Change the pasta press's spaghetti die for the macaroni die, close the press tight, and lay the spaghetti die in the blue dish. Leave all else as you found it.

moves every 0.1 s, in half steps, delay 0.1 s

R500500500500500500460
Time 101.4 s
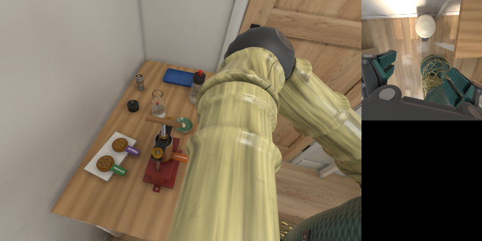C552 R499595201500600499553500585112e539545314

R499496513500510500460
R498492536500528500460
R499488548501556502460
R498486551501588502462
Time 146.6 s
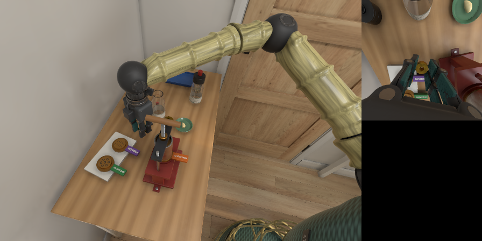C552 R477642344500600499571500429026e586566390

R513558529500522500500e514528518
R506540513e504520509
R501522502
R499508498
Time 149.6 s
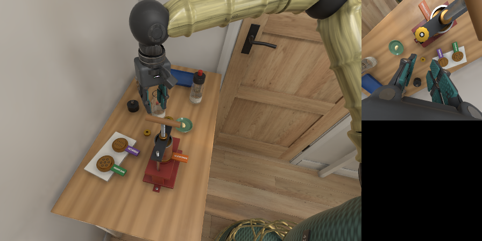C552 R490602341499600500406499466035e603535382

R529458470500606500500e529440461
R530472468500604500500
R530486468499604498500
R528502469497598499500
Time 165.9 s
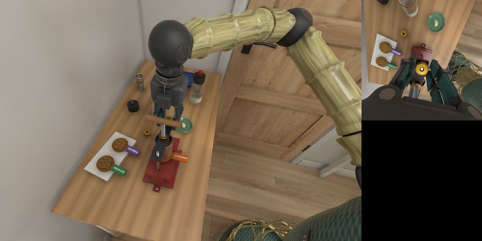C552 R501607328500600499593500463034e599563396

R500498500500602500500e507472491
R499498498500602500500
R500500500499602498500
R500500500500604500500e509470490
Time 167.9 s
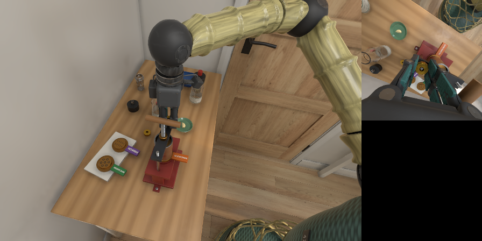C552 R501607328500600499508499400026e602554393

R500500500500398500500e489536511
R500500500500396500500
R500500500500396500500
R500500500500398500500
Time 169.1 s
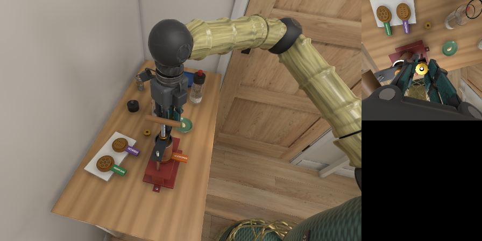C552 R501606328501600499573500568026e596572398

R500500500498398501500
R500500500498396501500e490526502
R500500500500396500500
R500500500501398502500
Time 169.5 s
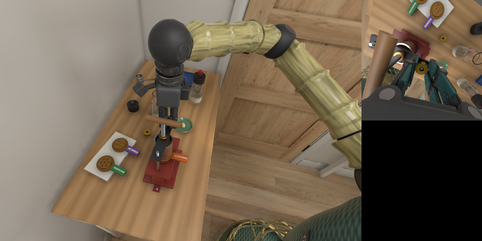C552 R501606328501600499504501600026e594578398

R499500498498424501500
R500500500500466500500
R500500500500492500500e498508501
hold
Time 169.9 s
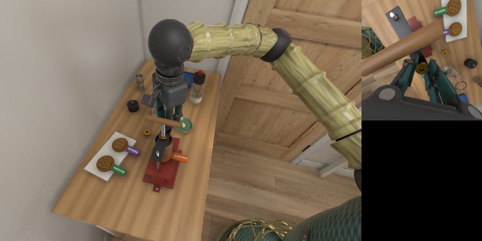C552 R501606328500600499444501583026e593580399

hold
R500500500500500500510
R500500500500500500508
hold
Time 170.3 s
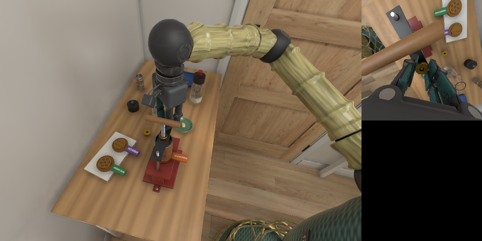C552 R501606328501600499443501582026e592581399

hold
hold
R499500498500528500500
R500500500500570500500
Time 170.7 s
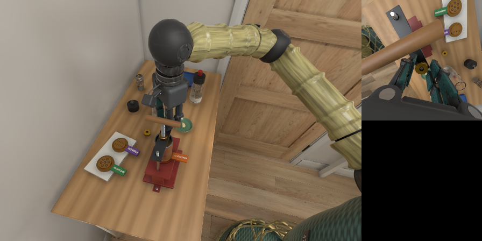C552 R501606328501600499443501582034e592581399

R500498500500594500500e509482501
R502498499500602500500
R500500500500604500500
R500500500500604500500e508480499
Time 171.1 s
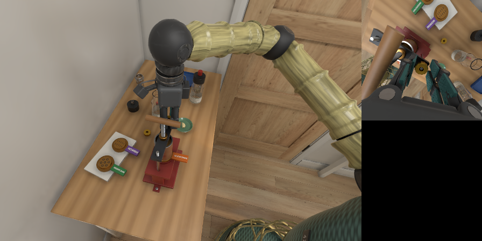C552 R501606328500600499493501600034e594577399

R500498500500602500500
R500500500500604500500
R501498497500604500500
R501498497500602500500e507480497
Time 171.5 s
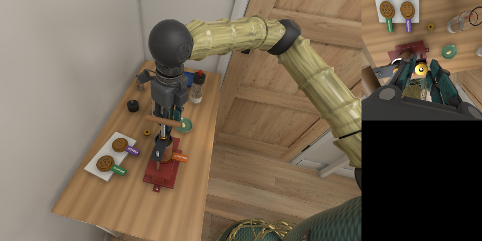C552 R500607328500600499565500576034e596572398

R500500500500602500500
R498500501500604500500
R500498500500602500500
R501498497498602501500e511476495
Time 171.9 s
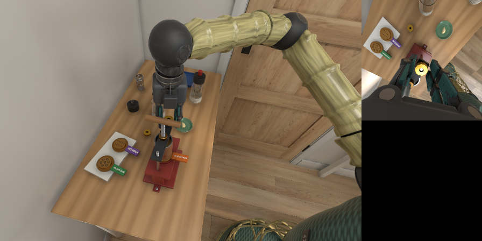C552 R501607329500600500600500498034e598566397

R500500500498602501500
R500500500500604500500
R499498498500602500500e507470491
R501498497500602500500
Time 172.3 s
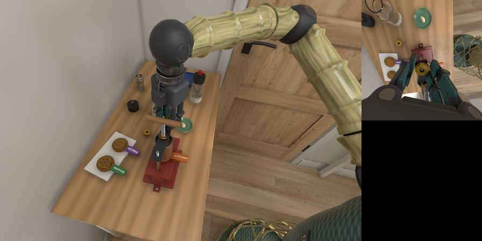C552 R501607329500600499576499435034e600560395

R501500502499604498500
R500498500500604500500e509472490
R499498498500602500500
R499500498500604500500
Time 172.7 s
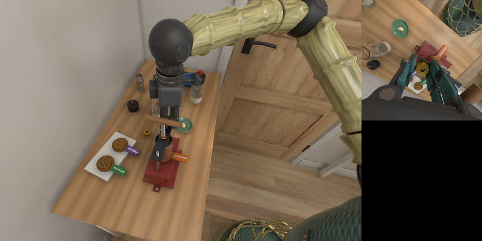C552 R501607329500600499498499400034e602553393

R500498500500606500500
R501498497500574500500e507478491
R501500497500530500466
R500502500500506500500
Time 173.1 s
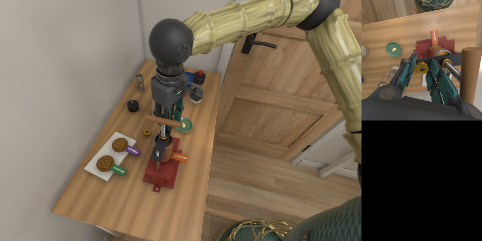C552 R501606328500600499434499425034e604546390

hold
R500498500
hold
R500498500500468500500
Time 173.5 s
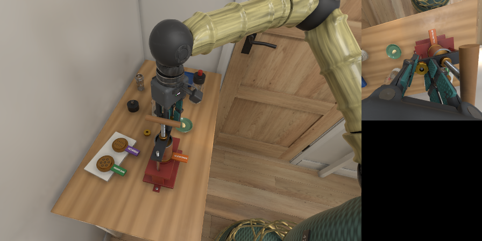C552 R501607328500600499432499427026e604546390

R500498500500424500500
R500498500500400500500
R500498500500396500500e489536515
R500498500501396502500
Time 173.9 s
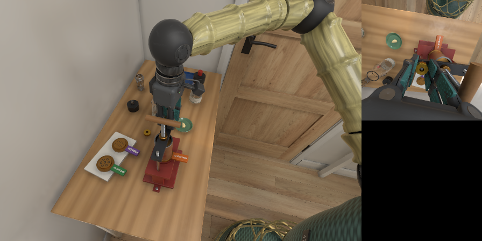C552 R501607328500600499463499407026e603550392

R500498500501396502500
R500498500500396500500e489534511
R500498500500398500500
R500498500501398502500
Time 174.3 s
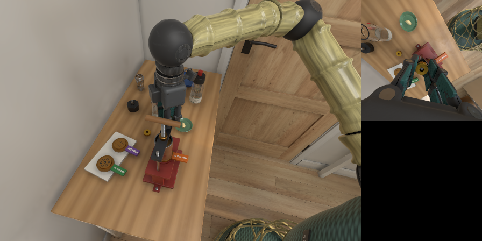C552 R501607328500600499540499408026e601558395

R500498500501396502500
R500498500500398500500e491532508
R500498500500396500500
R500498500500396500500
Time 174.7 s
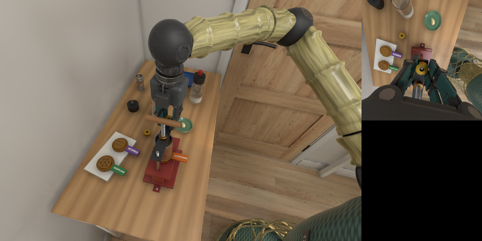C552 R501606328501600499593499463026e599564397

R500498500500396500500
R500498500498398501500e492530506
R500498500498398501500
R500498500501398502500
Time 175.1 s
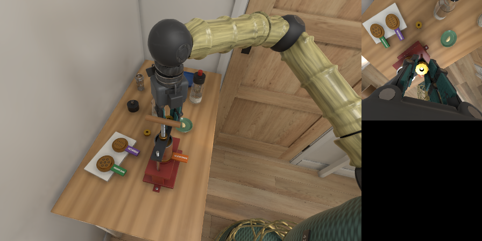C552 R500606328501600499588500548026e596570398

R500498500501398502500e492530506
R500498500498398501500
R500500500500396500500
R500500500500396500500
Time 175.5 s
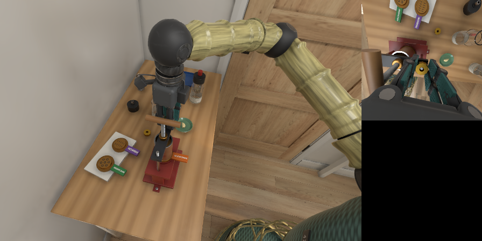C552 R500606328501600499538500593026e594576398

R500500500498396501500e493528503
R500500500498400501500
R500500500500432500500
R500500500500474500500
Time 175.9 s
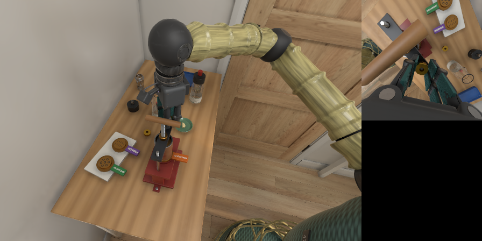C552 R500606328501600499453501588026e592581399

hold
hold
R500500500500500500510
R500500500500500500508
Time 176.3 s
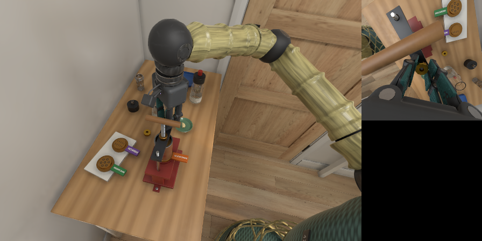C552 R500606328500600499443501582026e592581399

hold
hold
R501500497500518500500
R499500498500558500500
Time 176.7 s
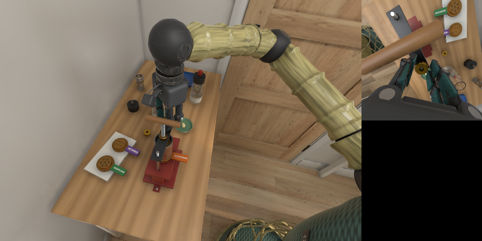C552 R501606328500600499443501582034e592581399

R500498500500590500500e506484499
R500498500500600500500
R500500500500602500500
R502498499500602500500e510476498
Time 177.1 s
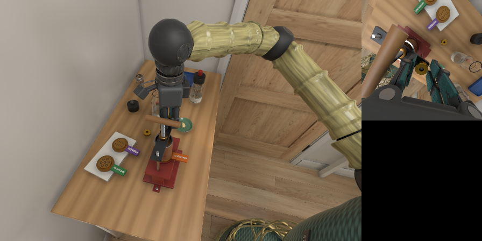C552 R500606328500600499497501600034e594578399

R502498499500602500500
R500500500500604500500
R500500500500604500500e507478497
R499498498500602500500
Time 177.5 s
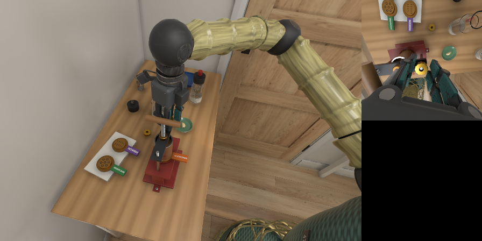C552 R501606328500600499569500573034e596572398

R499500498500602500500
R500498500500604500500e509476496
R502498499498602501500
R500500500498604501500
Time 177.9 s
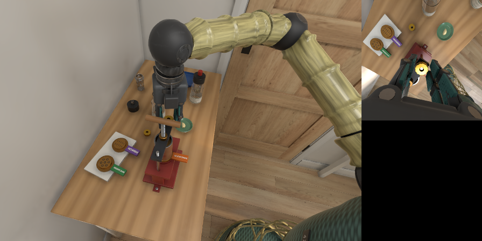C552 R501606328500600500600500504034e598567397

R500500500499604498500
R499498498500602500500e508474492
R499498498500602500500
R500500500500602500500
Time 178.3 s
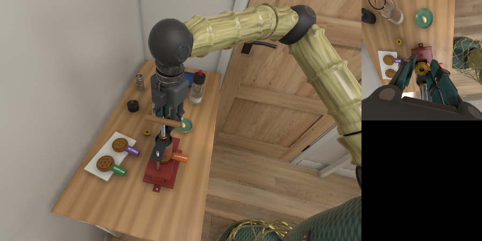C552 R501606328501600499580499439034e600561396

R500498500500602500500e509470492
R502498499500604500500
R500500500500602500500
R499500498500576500500
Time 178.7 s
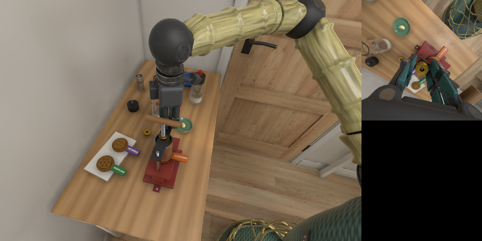C552 R501606328500600499504499400034e602554394

R499498498500534500466
hold
hold
hold
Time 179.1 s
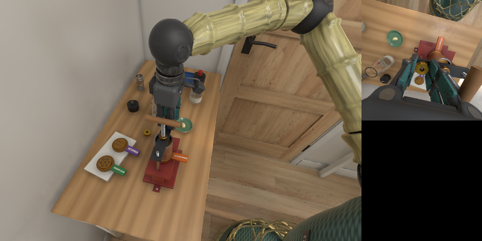C552 R501606328500600499470499405029e603550392

hold
R500498500500472500500e496516506
R500498500500430500500
R500498500500404500500
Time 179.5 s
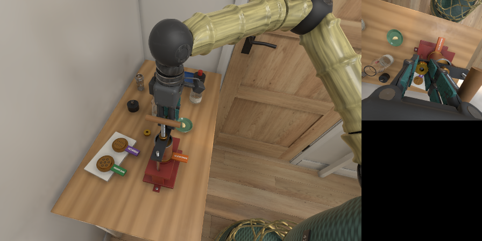C552 R501606328500600499478499402026e603551393

R500498500500398500500
R500498500500398500500e490536513
R500498500500398500500
R500498500500398500500
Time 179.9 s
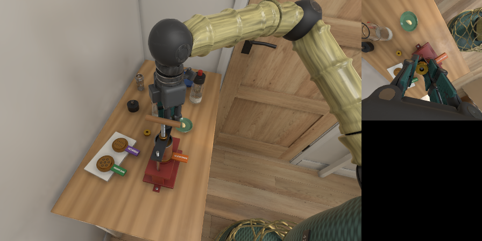C552 R501606328500600499550499413026e601558395

R500500500501398502500
R500500500500396500500e491532508
R500500500500396500500
R500500500498396501500
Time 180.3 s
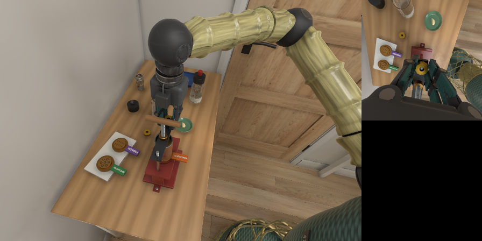C552 R501606328501600499596499473026e598565397

R500500500498396501500e492530506
R500500500501396502500
R500500500501396502500
R500498500500396500500e489530505
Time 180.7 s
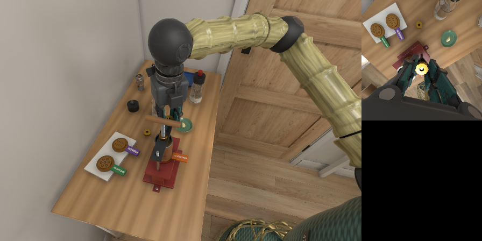C552 R501606328501600499592500540026e596570398

R500498500498398501500
R500496500498398501500
R500494500501398502500
R500494500499396503500e492522501
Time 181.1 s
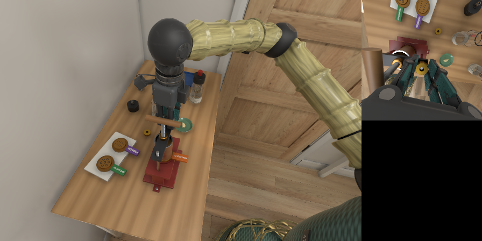C552 R501606328501600499527500596026e594576398

R500492500498398501500
R499492498500402500500
R499498498500436500500
hold
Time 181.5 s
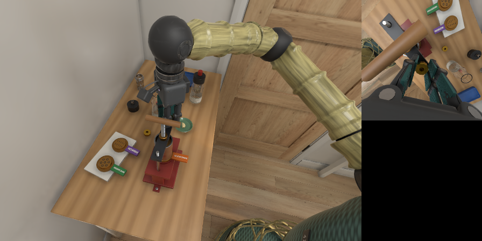C552 R501605328500600499453501588026e593580398

hold
hold
hold
hold
R503482501500502500500e506480498
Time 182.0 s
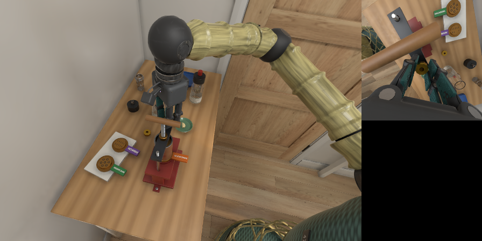C552 R500605328501600499444501583026e592581399

R509466505500508500500e519456498
R529462522501532502500e543456508
R550476542500556500500
R568516553500572500500
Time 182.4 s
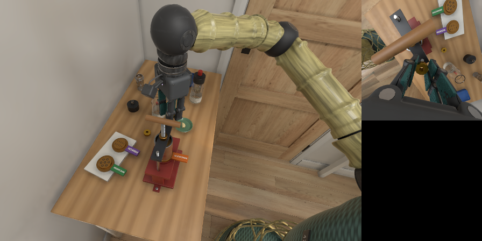C552 R503600330500600499453501588026e597574399

R576556555499580498500
R572588547499586498500e593534539
R566602542499590498500e584544534
R561610535501578497500e578548530
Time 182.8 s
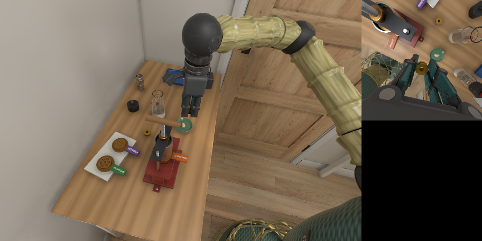C552 R519610341500600499510501599026e617577407

R555612533500560500500e570550522
R543618525500540500500e558554519
R529618518500524500500
R515604509500512500500
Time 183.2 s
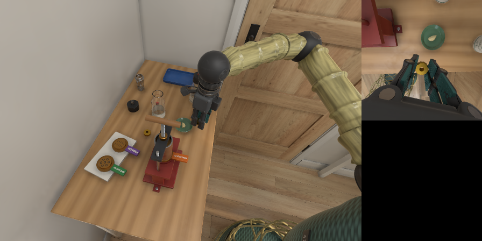C552 R531635349500600499554501584026e632588413

R508578503500504500500
R504552500
R500530500
R499514498
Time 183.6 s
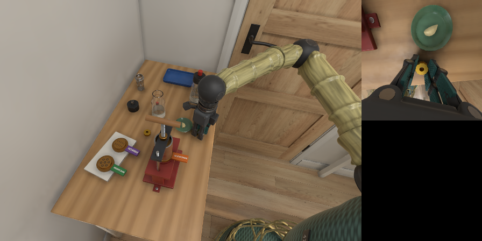C552 R533654350500600499559501581026e636595414

R499502498
hold
hold
R499502498500500500512
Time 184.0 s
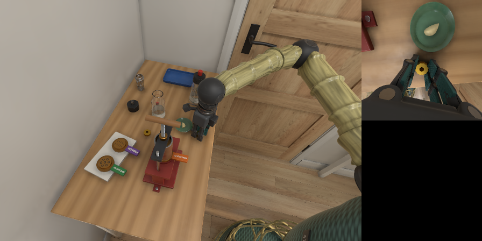C552 R533655350500600499559500581026e635596414

hold
hold
hold
hold
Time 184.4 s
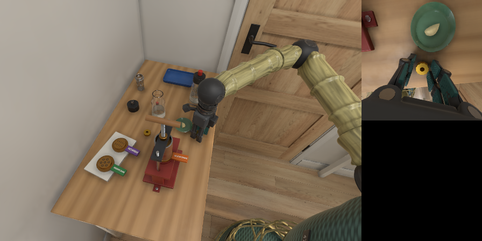C552 R533655350500600499559500581038e635596414

hold
R500476500e500500500
R497446499
R489412489500496500500
R478388475500492500500
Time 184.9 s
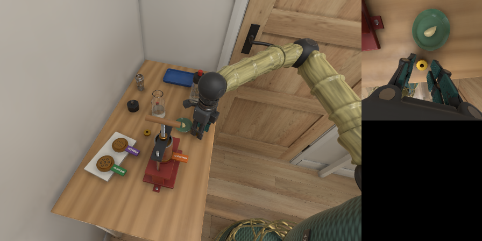C552 R533650350500600499559500581038e635594414

R467378464500490500500e452442484
R461376460500488500500e441444479
R459378459499484498500e434440474
R458380457500482500500e435440471
